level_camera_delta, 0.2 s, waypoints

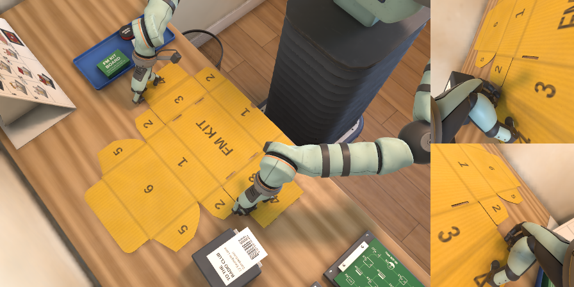R -201 977 581, 15 98 13, -62 20 -76, 29, tips 13 11 91, 13 68 91, 5 37 62. L 88 975 245, 28 95 -11, 88 -21 43, 29, tips 13 -11 91, 13 -68 91, 5 -37 62. Base. Camera 979, -1 92 40, 100 1 0

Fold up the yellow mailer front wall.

R513501511501500499500t500500500i500500500m500500501 L511501510501500499499t500500500i500500500m500500501 B500500500
